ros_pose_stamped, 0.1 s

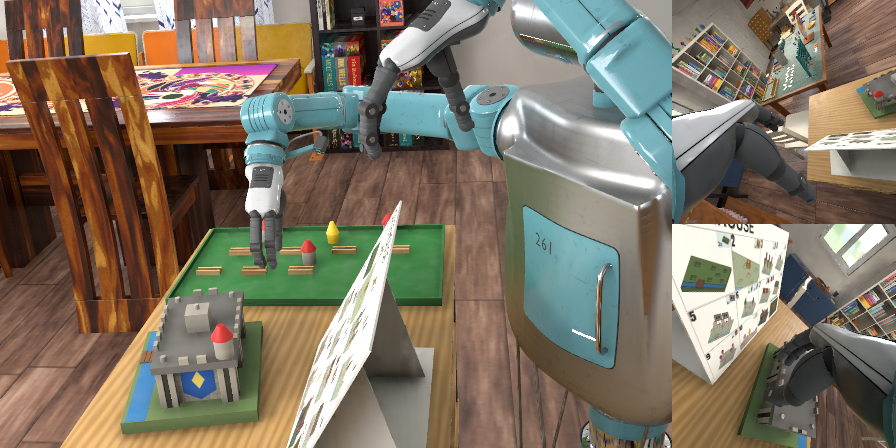R 470 -307 186, 2 0 -100, 59 81 2, 48, tips 15 15 125, 23 78 126, 6 78 125. L 433 99 475, 0 0 -100, -100 0 0, 96, tips 15 12 123, 21 -106 124, 4 -106 125. Base. Camera 859 812 734, -38 -84 -40, -89 44 -8
right_pose: {position: {x: 0.4699, y: -0.3075, z: 0.1859}, orientation: {x: 0.312, y: 0.950, z: 0.005, w: 0.009}}
right_gripper: {position: 0.0475}
right_thumb: {thumb_x: 0.0148, thumb_y: 0.0155, thumb_z: 0.1247}
right_index: {index_x: 0.0234, index_y: 0.0778, index_z: 0.1259}
right_middle: {middle_x: 0.0062, middle_y: 0.0781, middle_z: 0.1251}
left_pose: {position: {x: 0.4334, y: 0.0987, z: 0.4746}, orientation: {x: 0.707, y: -0.707, z: -0.001, w: 0.001}}
left_gripper: {position: 0.0960}
left_thumb: {thumb_x: 0.0152, thumb_y: 0.0120, thumb_z: 0.1231}
left_index: {index_x: 0.0212, index_y: -0.1057, index_z: 0.1242}
left_middle: {middle_x: 0.0041, middle_y: -0.1062, middle_z: 0.1253}
base: {forward: 0.0000, left: 0.0000, turn_left: 0.000}

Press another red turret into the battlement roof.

right_pose: {position: {x: 0.4161, y: -0.3497, z: 0.1848}, orientation: {x: 0.253, y: 0.967, z: 0.005, w: 0.004}}
right_gripper: {position: 0.0476}
right_middle: {middle_x: 0.0062, middle_y: 0.0780, middle_z: 0.1251}
left_pose: {position: {x: 0.4334, y: 0.0986, z: 0.4745}, orientation: {x: 0.707, y: -0.707, z: -0.001, w: 0.000}}
base: {forward: -0.0001, left: -0.0001, turn_left: 0.000}
